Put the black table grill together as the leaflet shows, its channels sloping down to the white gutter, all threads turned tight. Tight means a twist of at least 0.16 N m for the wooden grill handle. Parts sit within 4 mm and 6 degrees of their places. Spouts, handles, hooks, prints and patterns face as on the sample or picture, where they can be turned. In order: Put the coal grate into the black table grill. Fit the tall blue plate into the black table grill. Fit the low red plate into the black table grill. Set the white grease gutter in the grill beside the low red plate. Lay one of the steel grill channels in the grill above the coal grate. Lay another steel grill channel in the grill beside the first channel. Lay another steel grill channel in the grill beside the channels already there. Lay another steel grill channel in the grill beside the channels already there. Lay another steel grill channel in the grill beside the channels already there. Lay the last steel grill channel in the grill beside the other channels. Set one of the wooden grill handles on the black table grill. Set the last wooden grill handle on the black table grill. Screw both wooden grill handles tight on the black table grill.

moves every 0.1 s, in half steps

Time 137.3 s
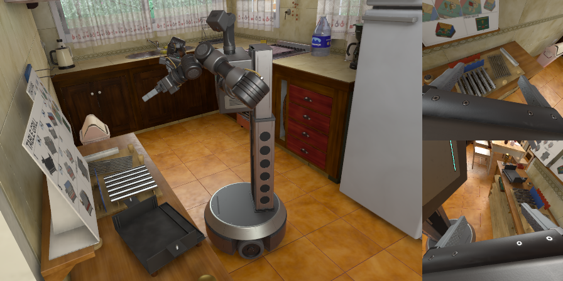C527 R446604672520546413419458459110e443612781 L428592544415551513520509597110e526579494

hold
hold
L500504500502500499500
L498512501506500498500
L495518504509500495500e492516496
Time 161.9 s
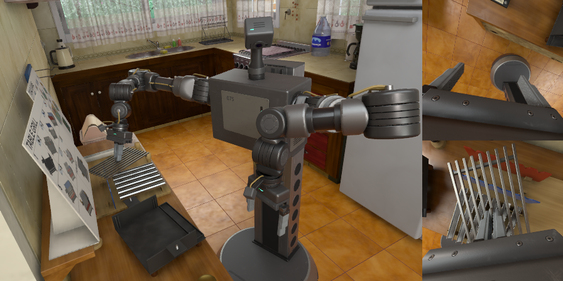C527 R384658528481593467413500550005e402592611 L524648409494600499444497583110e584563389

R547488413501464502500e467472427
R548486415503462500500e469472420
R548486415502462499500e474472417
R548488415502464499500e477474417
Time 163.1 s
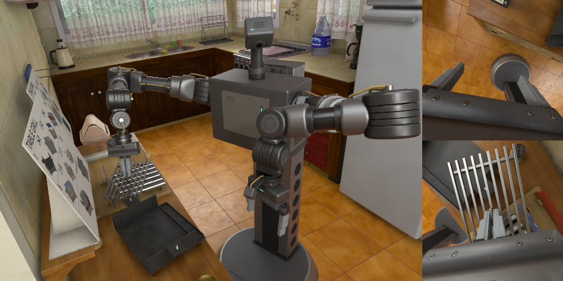C527 R405654490501594466400500496005e392581573 L524648409493600499444497583110e584563389

hold
hold
R501496502 B500500505
B500500519
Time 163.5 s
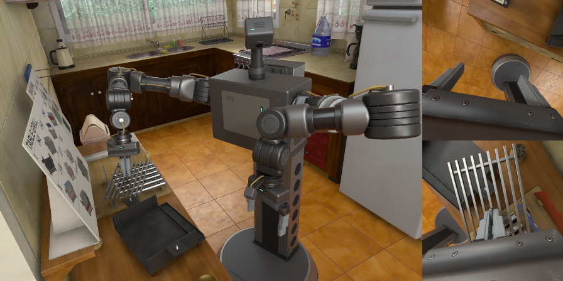C527 R405654490501594466400500495005e392581572 L524648409493600499443497582110e584563389

L503500500 B500500537
R505494496500498500500 L506500498 B500500548
B500500547
B500500533
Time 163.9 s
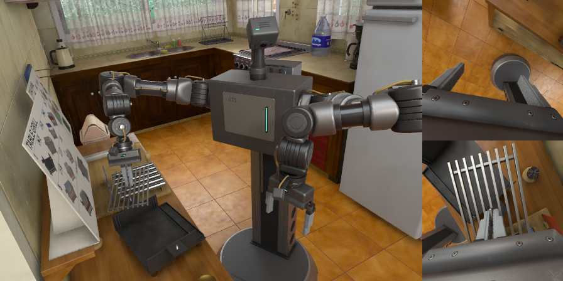C527 R412654472506594466402500482005e388581553 L541648407494600498433497575110e602563395

B500500514
R493498508 L494498505
R495498506
hold
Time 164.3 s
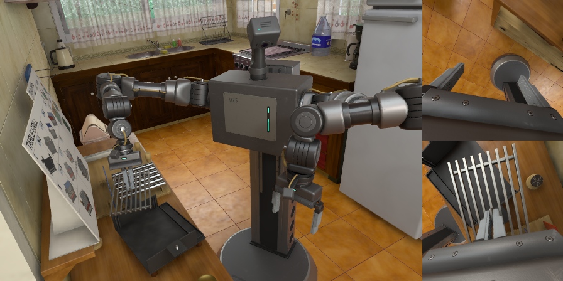C527 R413655469507594466402500480005e387581549 L543647407494600498432497573110e606563397

hold
hold
hold
hold
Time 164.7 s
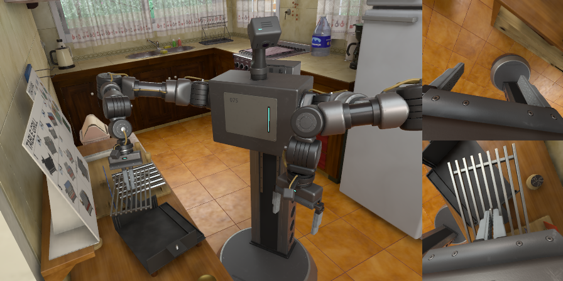C527 R413655469507594467402500480005e387581549 L543648407494600498432497573110e606563396

R510500487500492500500
R525504470500484500500
R538508451501478502500
R545510440501472502500
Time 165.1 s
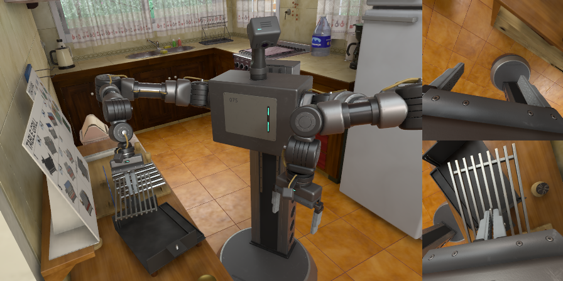C527 R417656464510594468405500470005e388581542 L543648407494600498432497573110e605563396

R548512438500468500500
R546514439498468501500
R546522442498470501500
R546526445499472498500e522510430
